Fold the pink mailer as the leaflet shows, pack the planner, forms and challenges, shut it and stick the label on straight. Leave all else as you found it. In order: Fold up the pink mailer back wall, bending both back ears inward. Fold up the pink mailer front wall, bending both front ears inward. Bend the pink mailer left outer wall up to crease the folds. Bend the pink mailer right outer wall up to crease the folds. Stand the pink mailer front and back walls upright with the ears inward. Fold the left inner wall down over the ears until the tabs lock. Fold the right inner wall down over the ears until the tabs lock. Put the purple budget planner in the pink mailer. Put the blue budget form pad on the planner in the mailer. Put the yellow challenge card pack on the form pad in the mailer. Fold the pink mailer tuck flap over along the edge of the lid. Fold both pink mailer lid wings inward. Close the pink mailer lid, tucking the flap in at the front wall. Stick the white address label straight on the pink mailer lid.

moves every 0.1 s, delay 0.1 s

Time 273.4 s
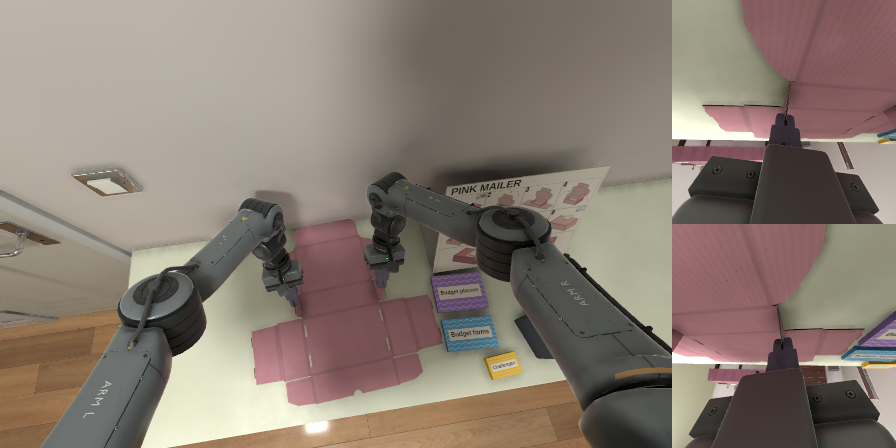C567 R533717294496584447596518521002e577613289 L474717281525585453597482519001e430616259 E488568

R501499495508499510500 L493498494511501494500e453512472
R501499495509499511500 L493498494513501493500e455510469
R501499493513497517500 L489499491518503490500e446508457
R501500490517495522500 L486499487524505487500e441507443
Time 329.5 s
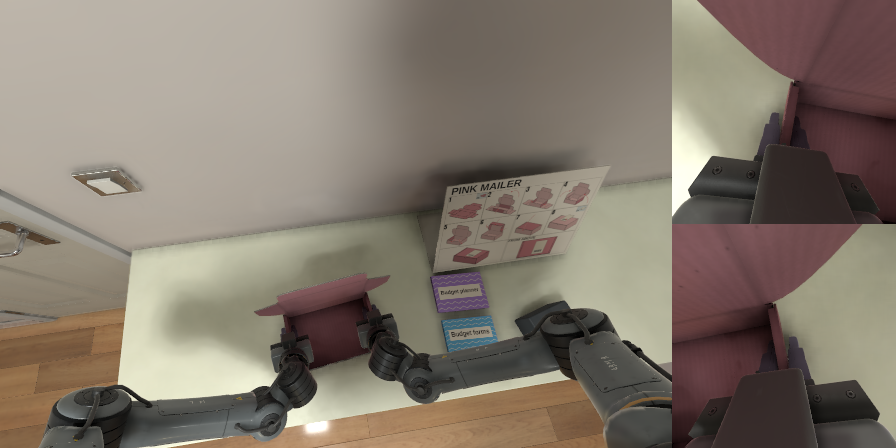C567 R525724278492582556597494523016e602635254 L469724264478582553596507528015e409635224 E488568

R480490519 L477489519500499502500
R474497520501505497500 L471495521
R474500519501505497500 L472499520500499501500
R476501520501505497500 L473500521500500501500
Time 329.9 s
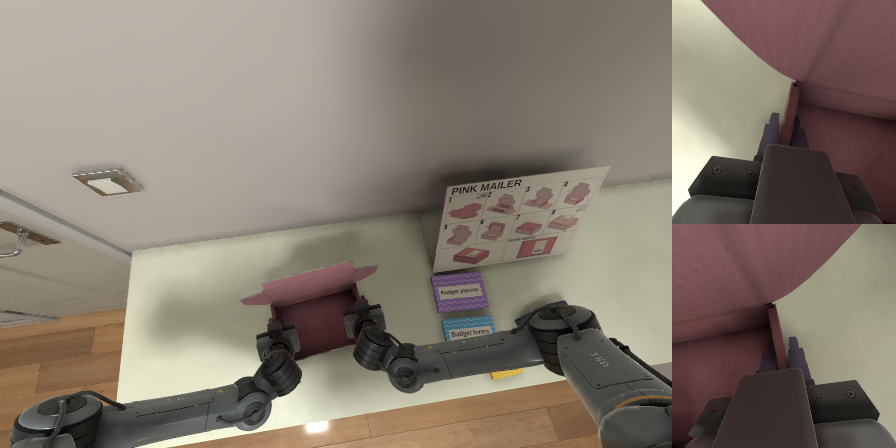C567 R516721285493582557598494521016e598636255 L460721271478582554596507528016e402631221 E488568

R475501521501505498500 L473500522
R475501520501505498500 L473500522500500502500
R477501518 L475500519e490493496
R486501512 L483499512e494495500
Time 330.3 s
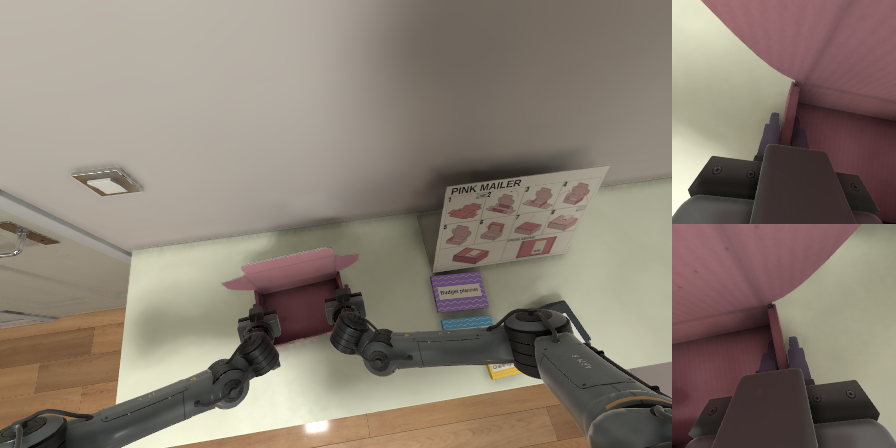C567 R505721292495582557598494518016e588640254 L448721280480581554596507525016e395628215 E488568

hold
hold
R502501501
hold
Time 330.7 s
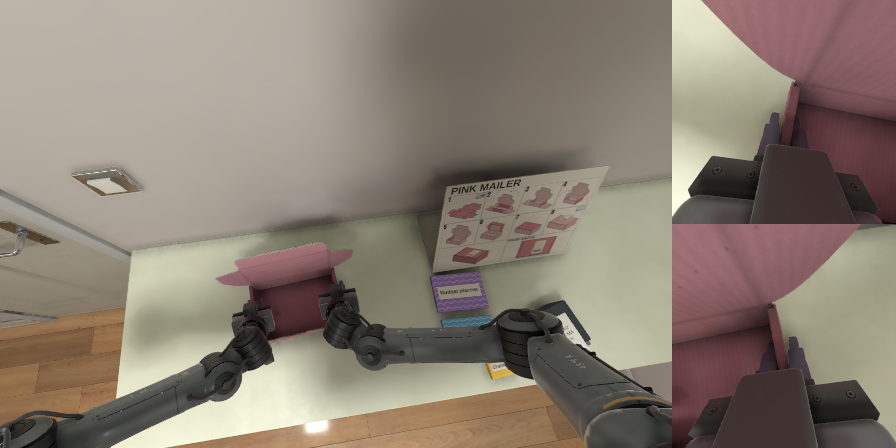C567 R502721294495582558598494518016e585641254 L446721282480581555596507525016e393626214 E488568

B498493503
R501501501500503497500 B493482507
B488470511
R505502500 B484459515
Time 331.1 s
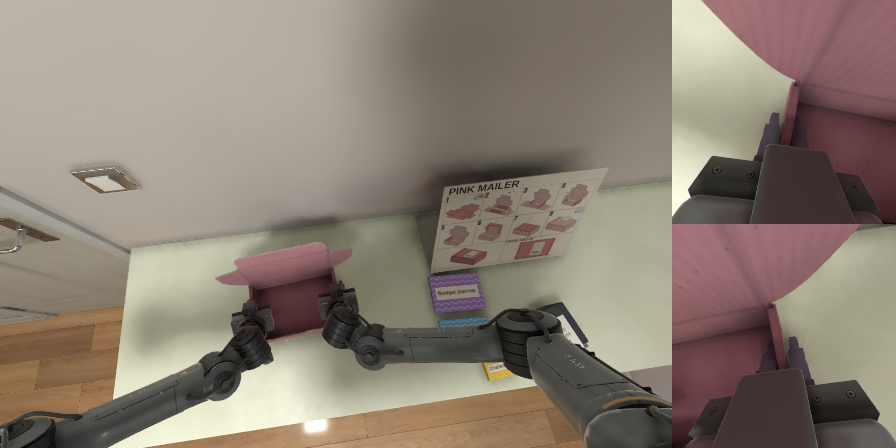C567 R502720294495582557598494518016e585641254 L445721283480581554596507525016e393626214 E488568

B482450519
B480445521
B479443521
B479444521
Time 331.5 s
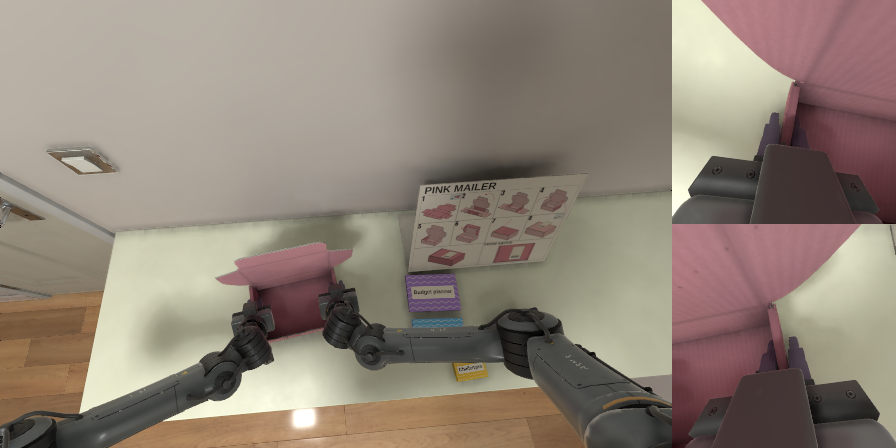C567 R502721294495582557598494518016e585641254 L445721282480581554596507525016e393626214 E488568

L499500500 B480447520
B483454518
B487463514
B490475510
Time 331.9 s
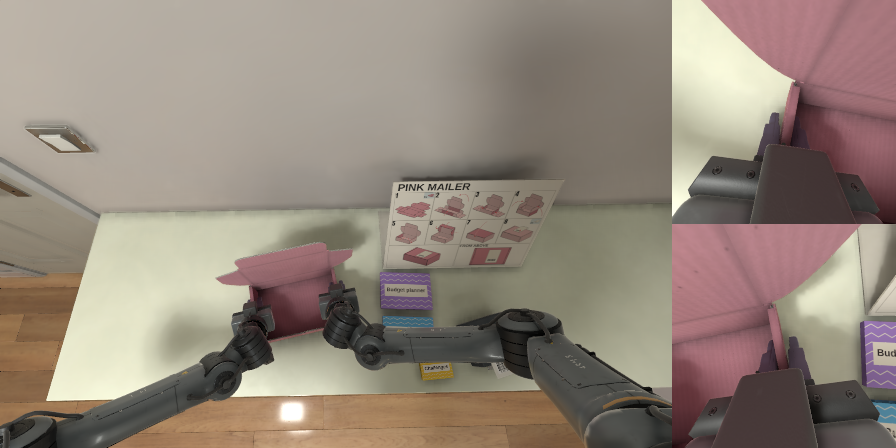C567 R502721294495582557598493518016e585641254 L446721282480581554596507525016e393626214 E488568

B495487505
hold
hold
hold
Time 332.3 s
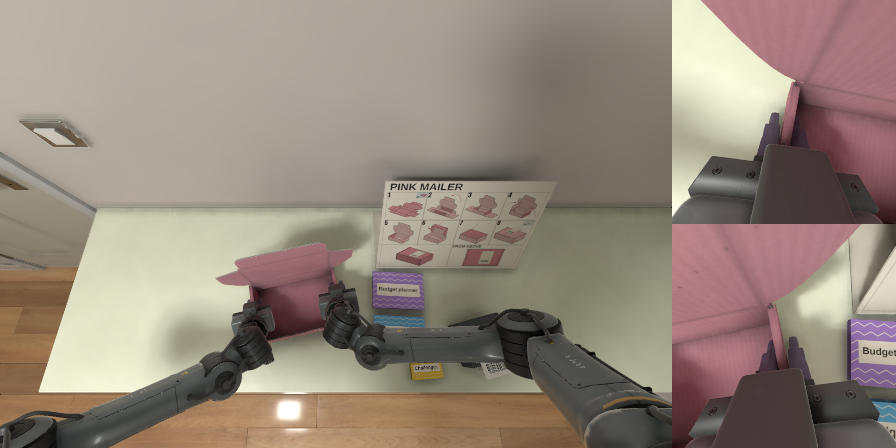C567 R502721294495582557598494518016e585641254 L445721283479581554596507525016e393627214 E488568

hold
hold
hold
hold
R500509499500500500500 L500509499500500500500
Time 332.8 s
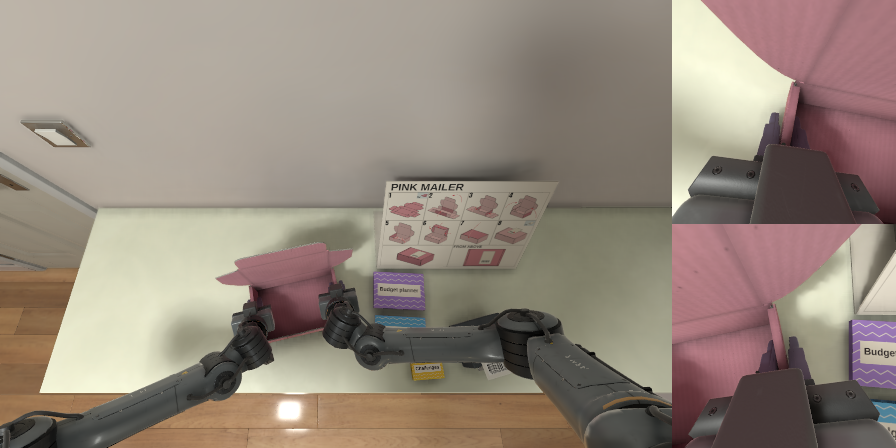C567 R502721294495582557598494518016e585641254 L445721282479581554596507525016e393627214 E488568

R501517499 L501517499
R501516499 L501515498
R500509500 L500509499
R501506500
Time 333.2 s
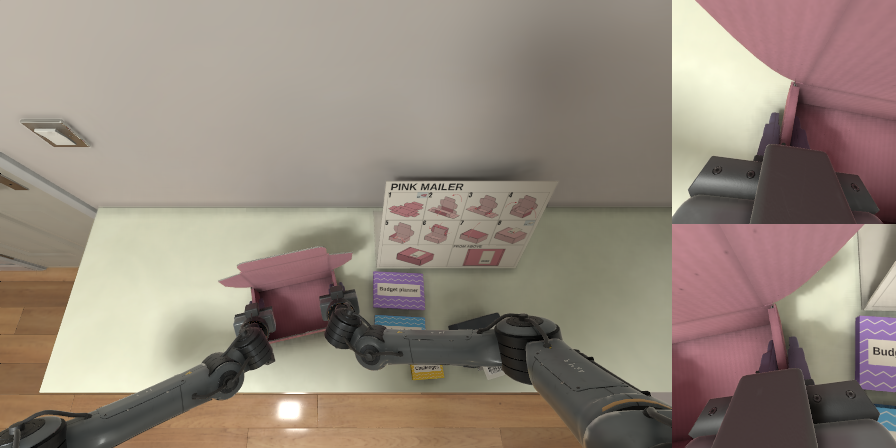C567 R502725294493582556598495519016e584642251 L446726282481582554597506525016e395628214 E488568

L500503499
hold
hold
R500500499500500500500 L500500499500500500500
hold
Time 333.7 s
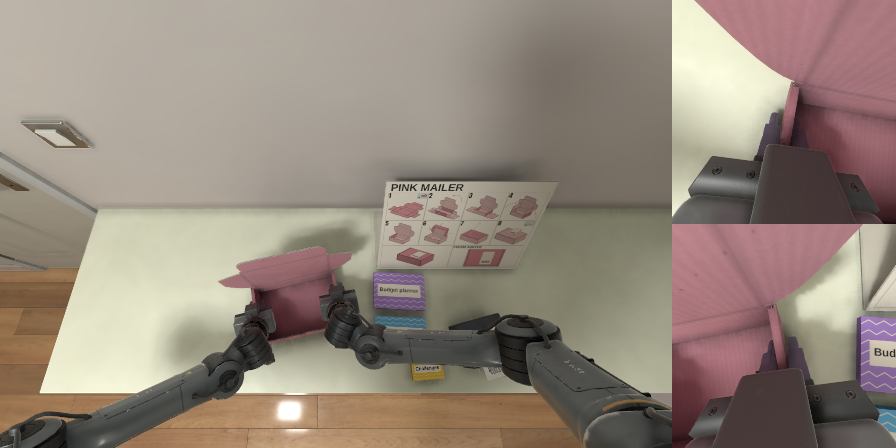C567 R502725294492582556598495520015e585642251 L446726282482582554597506524015e395628213 E488568

hold
hold
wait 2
R501500501500501499535 L500500500500499501535
hold
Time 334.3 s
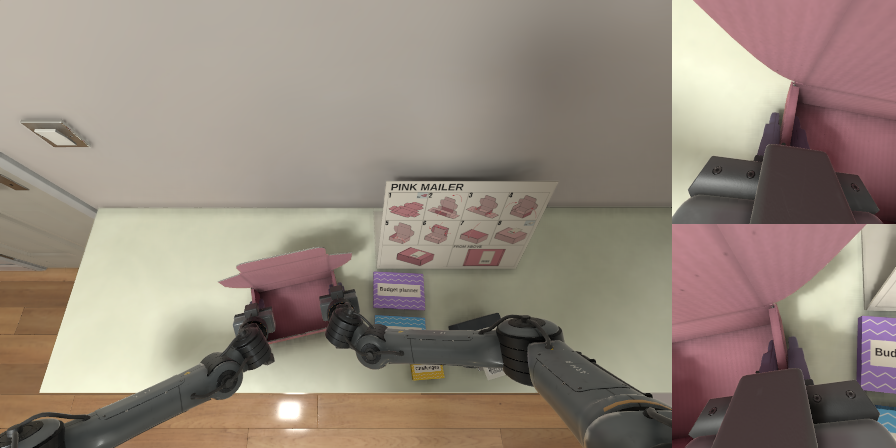C567 R502725294492582556598496520015e585642251 L446726282482582554597505524015e395628213 E488568

R501500500
L500501500500500501500
hold
L500500500
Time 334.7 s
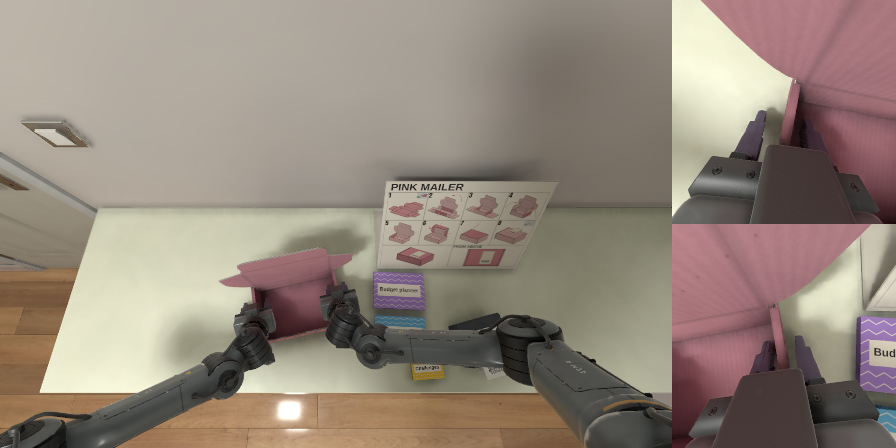C567 R502725294493582556598495519046e585642251 L446726282481582554597506524050e395628214 E488568

hold
hold
hold
R499500500501500500500 L500498501501500500500
R499494497497498505500 L502491499500503494500
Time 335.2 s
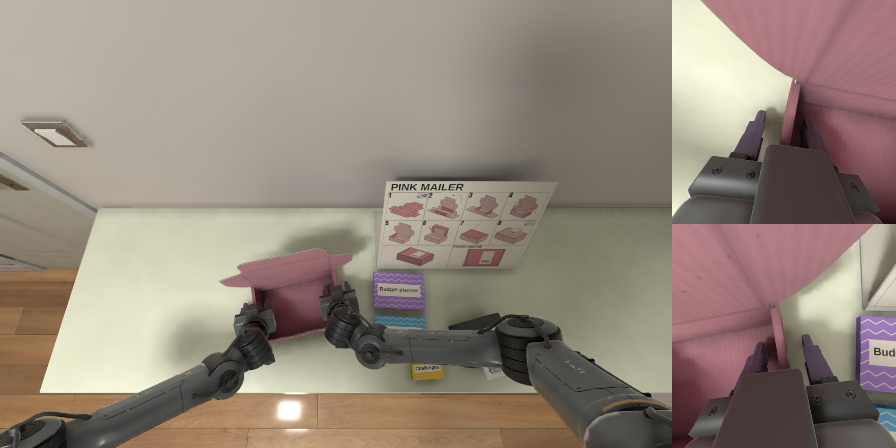C567 R502725294493582557598495519050e584642252 L446726282481582554597506525050e395628214 E488568

R499483492490493512500 L503481494496508485500
R500475489485490516500e546494474 L504475490493510480500e466471479
R500471489484490516500 L505472489491510480500e470469487
R501472491484492510500 L504472491488508484500e478473499
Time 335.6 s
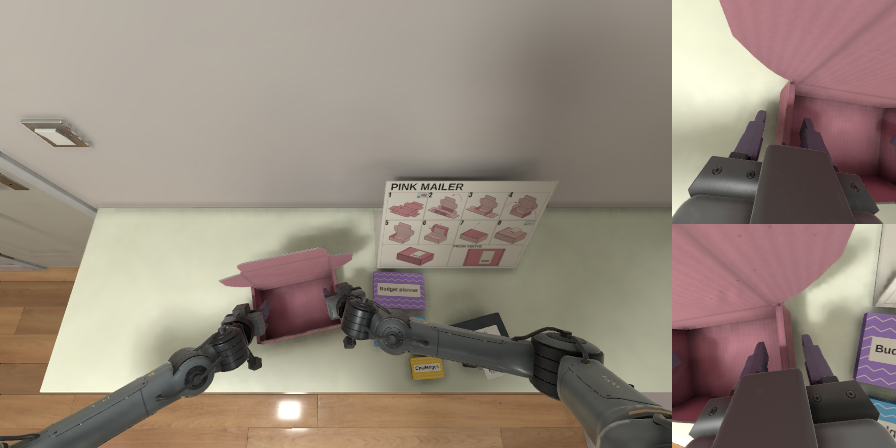C567 R501717290473587541595516528050e597641245 L447718279506587549598486514050e385621207 E488568

R501476492484497500500e486513472 L502476491484503493500e489482514
R500478494484501493500e454524462 L501479493482499500500e499492524
R502484494487502492500e447521465 L500483494485498502500
R504493497493501495500 L499491497
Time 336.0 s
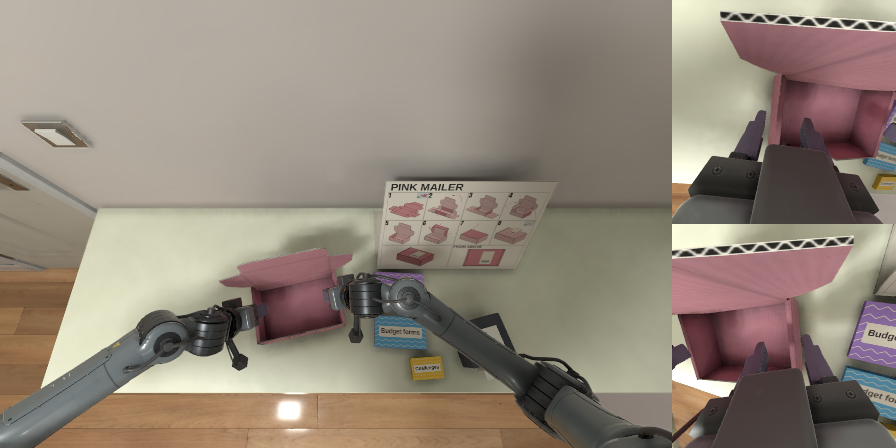C567 R502706287474595518594521526050e587647228 L448706275515595527597481515050e380613213 E488568

hold
L501501500499500500500
hold
hold
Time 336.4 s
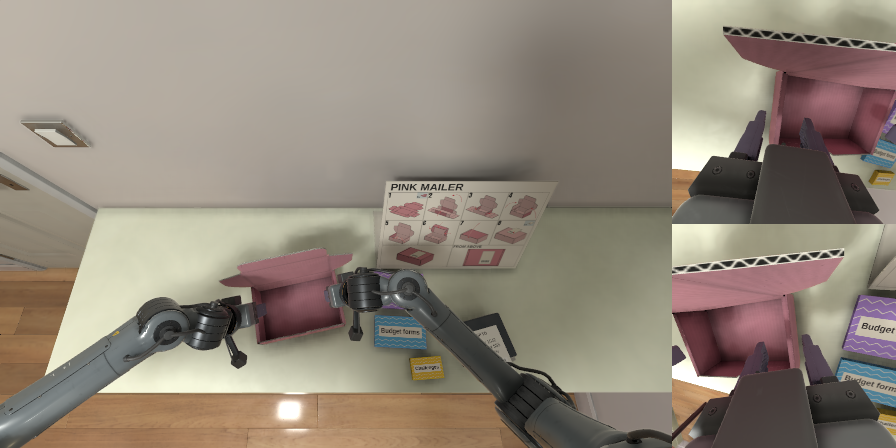C567 R503706287475596516595520526050e584648227 L448706275515596524597481516050e381613214 E488568

hold
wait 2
L500499501
hold
hold
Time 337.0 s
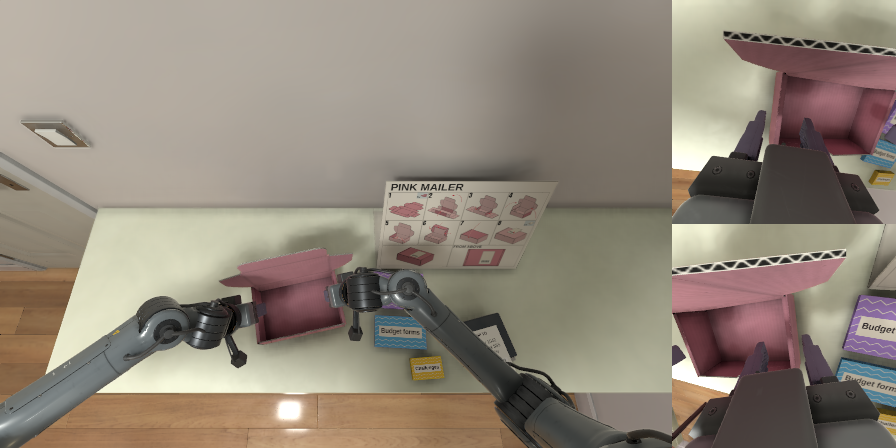C567 R502706287475596516595520525050e584648227 L448706275515596524597481516050e381613215 E488568

hold
R521500501500502499500 L520501505500502502500
R541500502500505497500 L540501510499504503500
R552501503500506496500 L551500513499504503500
R549500503499505497500 L547500513499504503500e537519534
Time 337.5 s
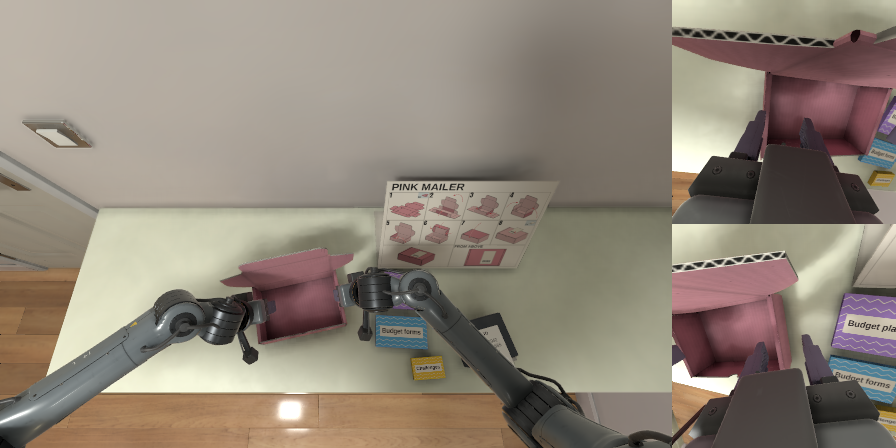C567 R514706287479596517596517521050e590647221 L460706278513596523598484513050e390620224 E488568

R547500503499505497500e515496486 L546500512499504503500e539516534
R548501503500506496500e517494489 L547500512499504503500e543514531
R549501503500506496500e517494490 L548500513499504504500e545512529
R548500502499506496500e516493491 L546500512499504504500e547509527
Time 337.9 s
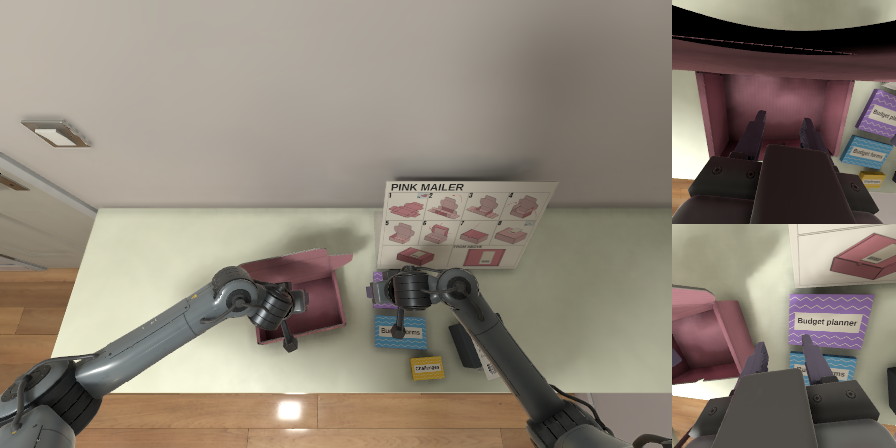C567 R533706288484597518598514514050e595646217 L478706283510597521599488507050e403625235 E488568

R548500503499506496500e516493492 L546500512499505503500e548506525
R548501503500505497500 L546500512499505503500e549503523
R548501503500505497500 L547500512499504503500e551501521
R547501503499506496500 L546500512499504503500e551497518
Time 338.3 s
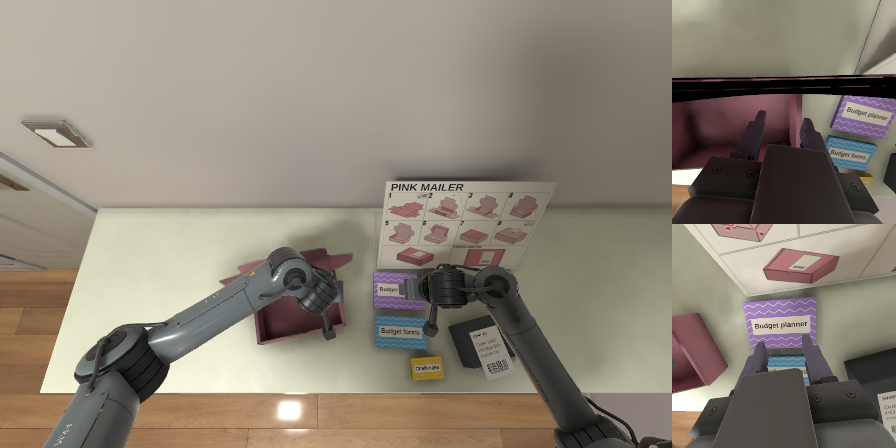C567 R554706289491598518599509505050e604642213 L499706289506598519600493500050e425628246 E488568

R541506502499505497500 L541505511500504503500e547495514
R534513501500504497500 L534512509500503503500
R520527500500503498500 L521527504
R507536501 L508536502500501500500
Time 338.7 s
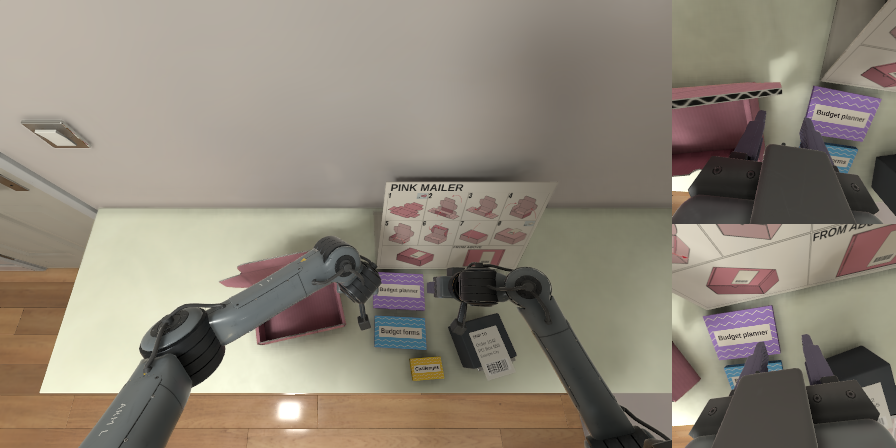C567 R573709290497598518600504497050e612637210 L517709293503598518600498495050e446626252 E488568

R500525500 L500526500
R500508500
L500500501
hold
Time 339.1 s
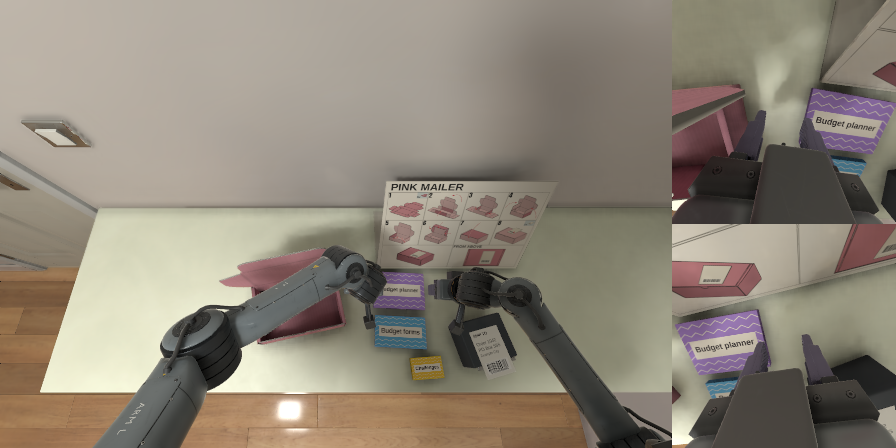C567 R575719291498598518600503496050e614636210 L519719294503598518600498494050e450627251 E488568

hold
hold
R499500501
hold
hold
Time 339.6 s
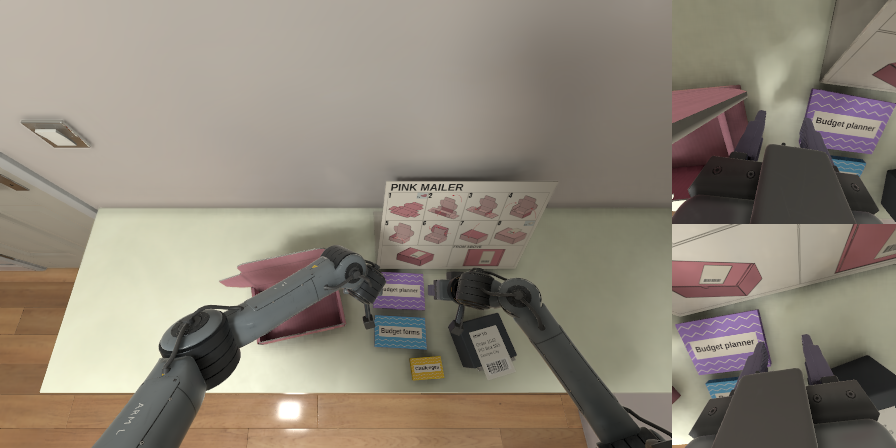C567 R575719291497598518600503496050e614636210 L519719294503598518600498494050e450627251 E488568

R500499500
hold
hold
R502513500 L502513499
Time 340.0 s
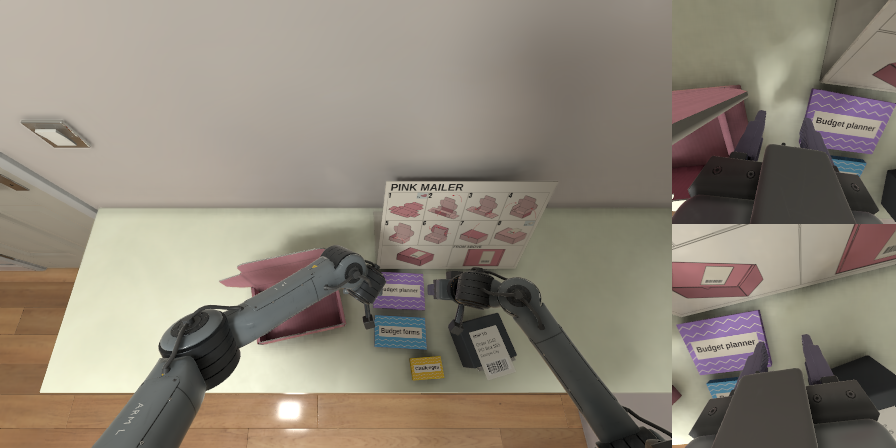C567 R575719291497598518600503496050e614636210 L519719294503598518600498494050e450627251 E488568

R503524500 L503524499
R503523499 L502524499
R501517500 L500517500
R498509501 L502509500
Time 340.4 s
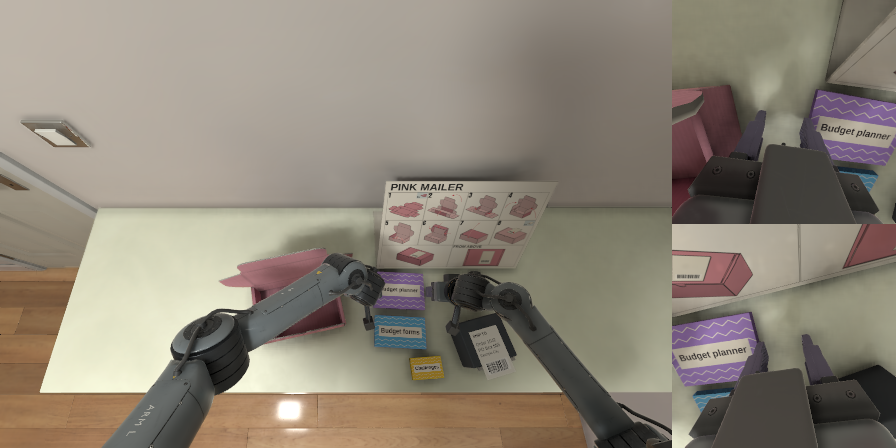C567 R576728291497598518600503496050e614636212 L520729294503598518600498494050e455629250 E488568

R495503500 L505502500
R494500500 L506500500
R493500500 L507500500
R493500500500499501500
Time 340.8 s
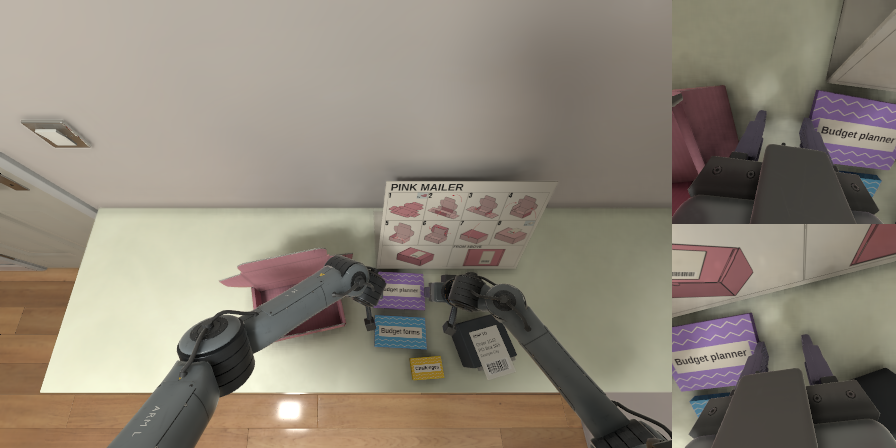C567 R575729291499598518600502496049e613637212 L521729294502598518600499494049e456628249 E488568

hold
hold
R494482500 L507481500e496496506
R493463500 L506463499e489494509
R492456502 L506455500
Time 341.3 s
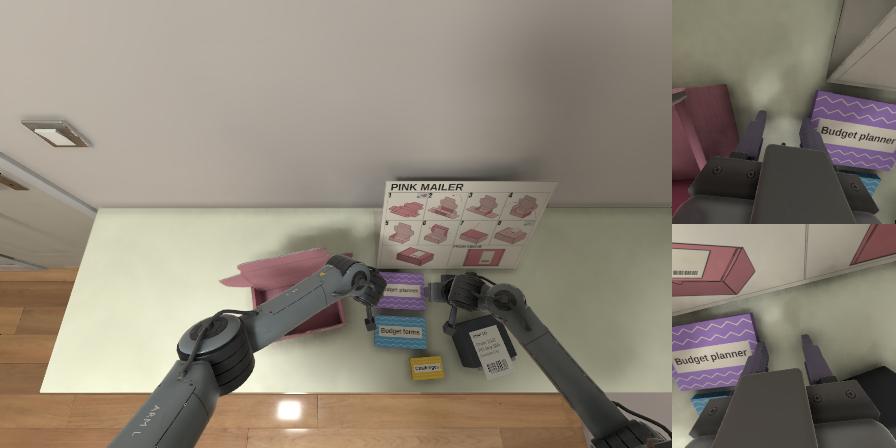C567 R575724291499598517600502496049e613637210 L521724294501598518600500494049e453627251 E488568

R489459500 L503457498500499498500
R479468499500497502500 L492466494499497498500
R467479499500494502500 L480477489499496498500
R455489499500492502500 L468487485500494498500
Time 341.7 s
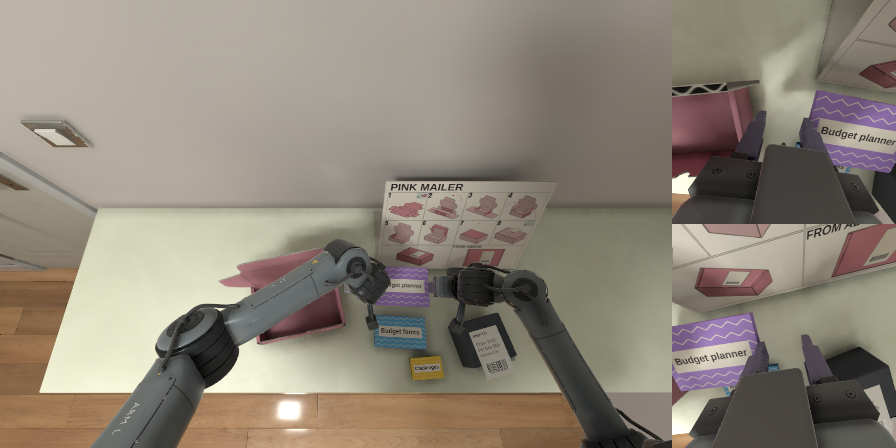C567 R572709291499599517600502498049e608639210 L518710293500598518600500497049e448627251 E488568

R448495498501492502500 L461493483500492498500e460507486
R445497496501492502500 L458497483500493498500
R444497495500493503500e478509510 L458497485499495498500
R444498494500495503500e479508511 L458498486499496497500
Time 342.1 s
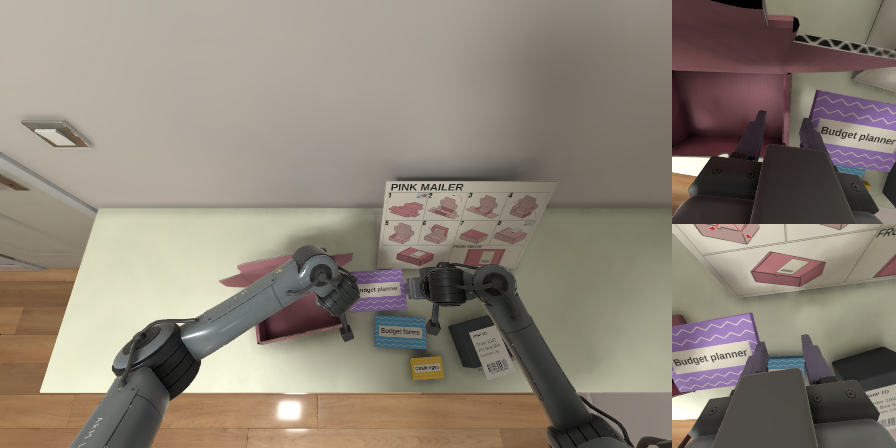C567 R550707289497598517600501510049e596645215 L497707285498598518600501508049e426631243 E488568

R444499494500496502500e482507512 L458498488500496497500
R444499492500496502500e483505514 L458498487500497498500
R445498492500495503500e484504517 L459498488500497498500
R445499493500495503500e482504519 L459498488500497498500
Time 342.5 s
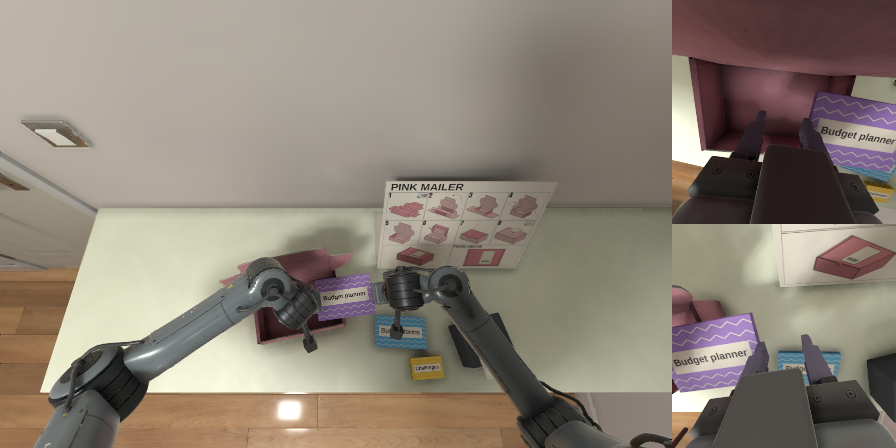C567 R529707287497599517599501515049e588648222 L475707279497598518599500514049e408628234 E488568

R444499493500496503500e480504520 L458498488500497498500
R444498492500496503500 L457498489500497497500
R447498493500496503500 L461498490500497497500
R465498495 L478498494
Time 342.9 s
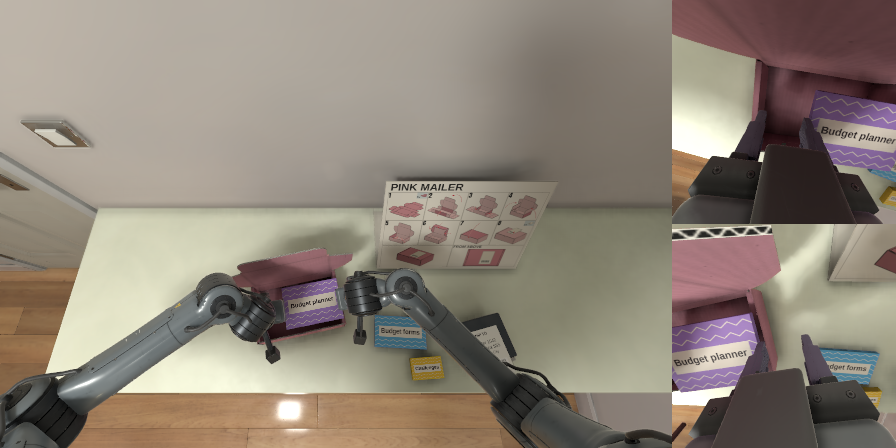C567 R507707284495599516598501521049e579649230 L454707274496598518598500519049e391622223 E488568

R485498498 L498498499
hold
hold
hold
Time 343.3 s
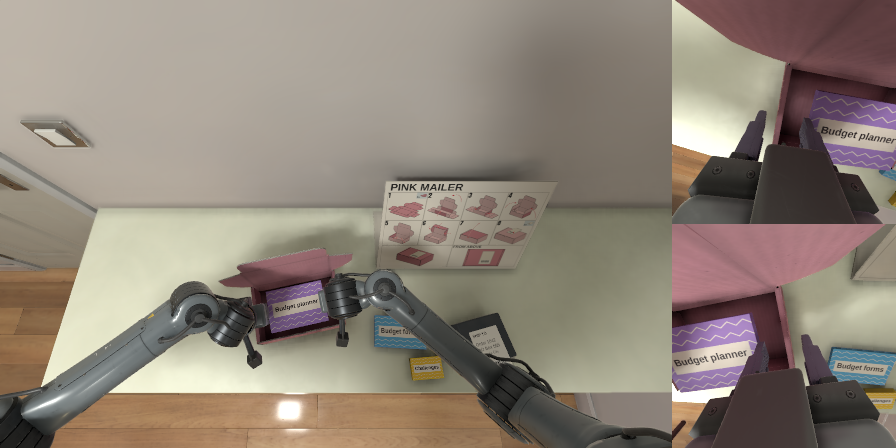C567 R503707284495599516598501522049e577649231 L450707273496598518598500520049e390621221 E488568

hold
R493503499 L506503502
R493511501 L506511503
R493522501 L507522503
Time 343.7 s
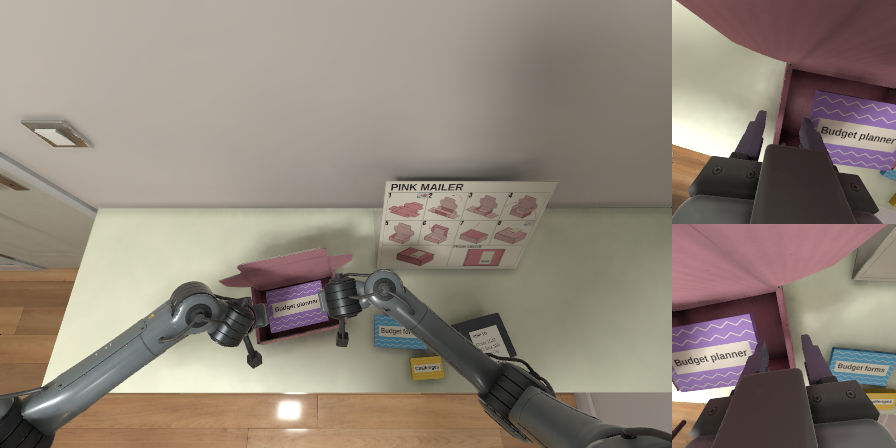C567 R502709284495599516598502522049e579648234 L449709273496598517598500520049e390621221 E488568

R494530500 L507531503e506506500
R494534499 L507535502e508507501
R494533499 L507533502501500498500e509508501
R494524499 L507523501
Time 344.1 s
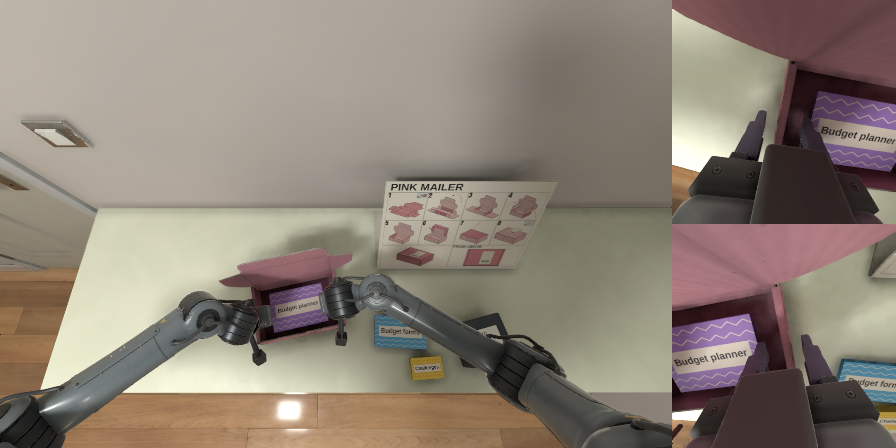C567 R502721285495599516598501522049e582646242 L449721273496598517598500521049e392624221 E488568

R495513499 L507512501
R493504499500499502500 L506505502
R494501498
hold
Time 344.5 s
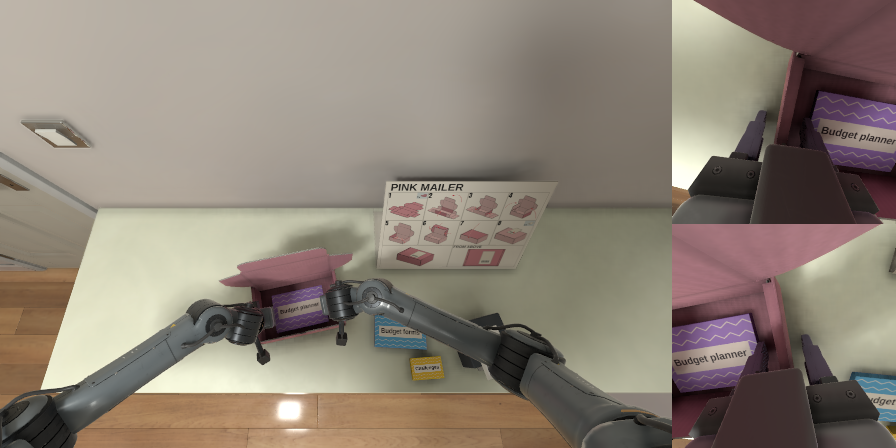C567 R502728285495598517597501522049e582645246 L450729274496598518598500521049e394625221 E488568

hold
R498496497500499503500 L503499499
R502488497500499504500 L501497498500501498500
R502472497501499507500e520497493 L500488498501501497500
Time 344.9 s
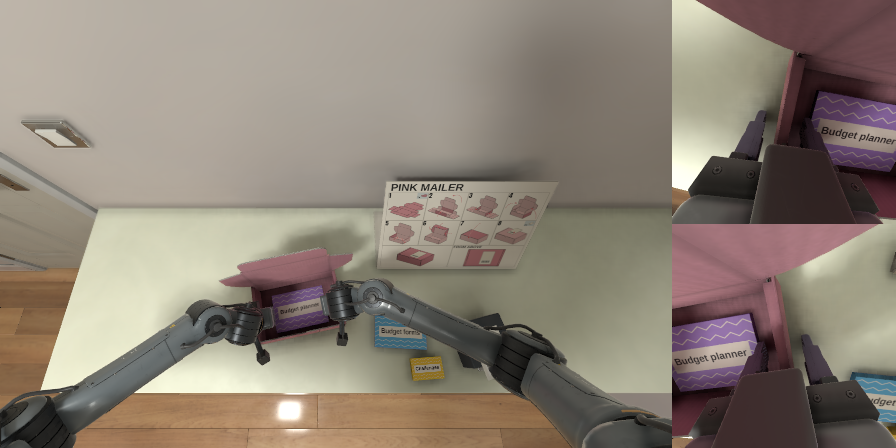C567 R503727284492598516597504523050e585644244 L450728273497598518598499521050e394625220 E488568

R502460497501496511500e526496490 L499478499503501495500
R503461495499487513500e526495490 L498473498504501494500
R506467493498479513540e524493497 L499473497503502493500
R511473492498475511540 L500475497503508492500
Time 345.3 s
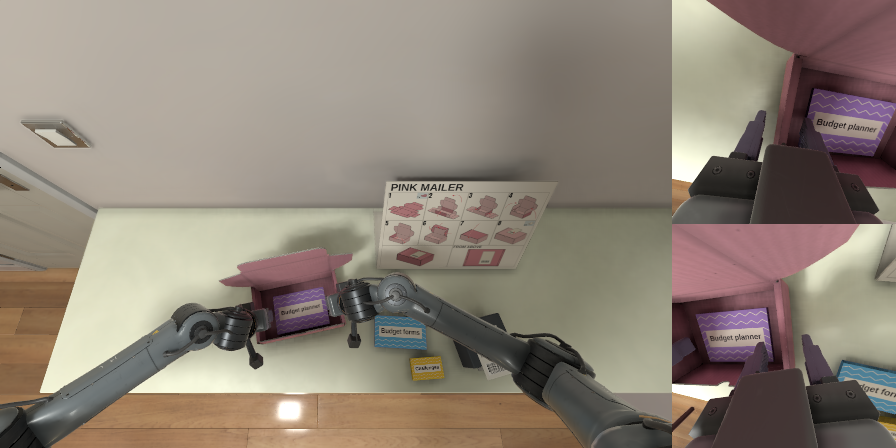C567 R504713283477596515593517532050e593643241 L449720272503598521598492519050e388621217 E488568

R518480490499473509540 L500477496503513492500
R530490485502472503540 L498479494502516492500
R541499482505471497534 L498481494502517491486
R546503480507471495500 L495483493502517491500
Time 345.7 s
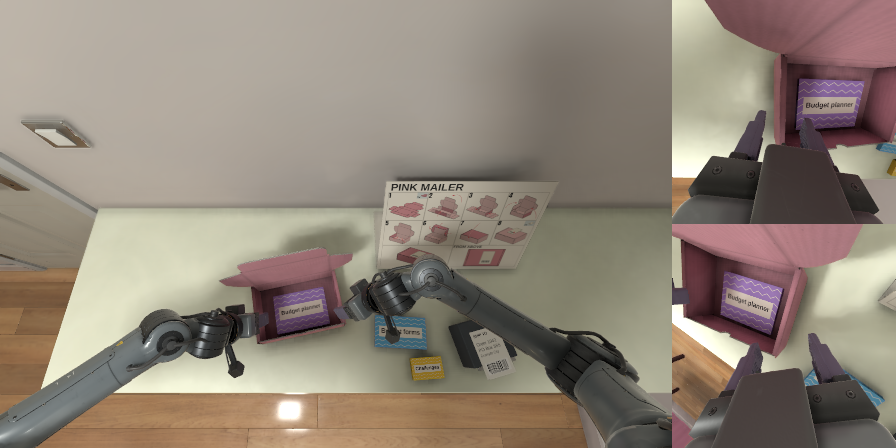C567 R515704277463593502567525570081e610635243 L449709270521595523598478498050e378610210 E488568

R546504480508471496500 L490486491503517493500
R546504481507472496500 L485489488505519496500
R546504482507472495500 L479491486506520498500
R541509484508473495500 L476492485507520498500
